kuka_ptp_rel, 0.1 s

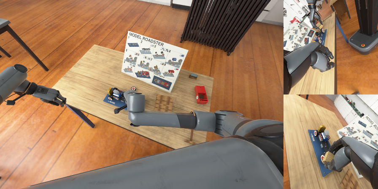R joints 22 33 -67 111 -3 -74 73, 461 -20 102, -1 0 -100, 100 9 -1, 36, tips 17 19 123, 26 71 125, 6 72 125, -13 42 56. L joints 43 55 -49 54 112 -82 -105, 548 388 104, -1 1 -100, 17 98 1, 11, tips 17 -41 123, 25 -68 125, 6 -68 125, -14 -43 56. Torso joints 794. Base. Head -13 58. Camera 118 -15 734, 52 -12 -85, -22 -98 0

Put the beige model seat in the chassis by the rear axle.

R: PTP_REL {A1 0.46, A2 -2.63, A3 0.69, A4 -2.38, A5 -0.87, A6 -2.56, A7 2.36}
R: GRIP(21.1)
L: PTP_REL {A1 0.01, A2 -0.02, A3 0.00, A4 -0.06, A5 0.00, A6 -0.02, A7 -0.03}
L: GRIP(10.5)
